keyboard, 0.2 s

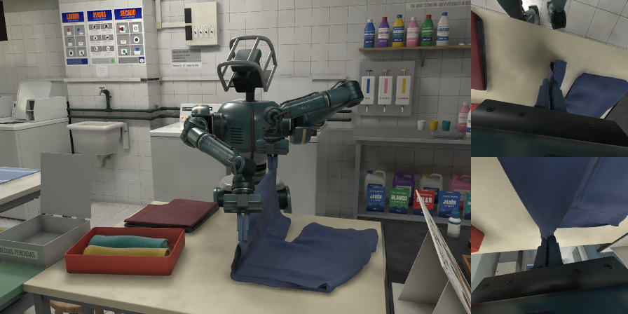R 13 475 1094, -3 85 -53, 100 0 -5, 3. L 129 383 1460, 0 100 0, 95 0 -30, 5. Base. Camera 1397, 0 22 98, 100 2 0

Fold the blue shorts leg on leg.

R> x2 B 13 28 0.0
